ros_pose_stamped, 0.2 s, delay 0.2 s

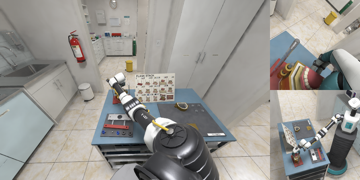R 622 -538 994, 0 0 -100, 74 -67 0, 44, tips 16 16 124, 24 74 126, 6 75 125, -10 43 56, -22 42 51. Base. Head -51 38. Camera 49 -72 1558, 50 -61 -62, -77 -63 0
pose: {position: {x: 0.6221, y: -0.5378, z: 0.9945}, orientation: {x: 0.914, y: 0.406, z: 0.000, w: 0.001}}
gripper: {position: 0.0439}
thumb: {thumb_x: 0.0158, thumb_y: 0.0156, thumb_z: 0.1240}
index: {index_x: 0.0238, index_y: 0.0743, index_z: 0.1256}
middle: {middle_x: 0.0062, middle_y: 0.0747, middle_z: 0.1251}
ring: {ring_x: -0.0105, ring_y: 0.0431, ring_z: 0.0557}
little: {little_x: -0.0221, little_y: 0.0419, little_z: 0.0507}
base: {forward: 0.0000, left: 0.0000, turn_left: 0.000}
head: {pan: -0.883, tilt: 0.663}

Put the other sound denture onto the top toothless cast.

pose: {position: {x: 0.6230, y: -0.5398, z: 0.9946}, orientation: {x: 0.914, y: 0.407, z: 0.001, w: 0.005}}
gripper: {position: 0.0294}
thumb: {thumb_x: 0.0167, thumb_y: 0.0335, thumb_z: 0.1211}
index: {index_x: 0.0225, index_y: 0.0662, index_z: 0.1239}
middle: {middle_x: 0.0056, middle_y: 0.0666, middle_z: 0.1229}
ring: {ring_x: -0.0107, ring_y: 0.0434, ring_z: 0.0556}
little: {little_x: -0.0217, little_y: 0.0419, little_z: 0.0507}
base: {forward: 0.0001, left: 0.0001, turn_left: 0.001}
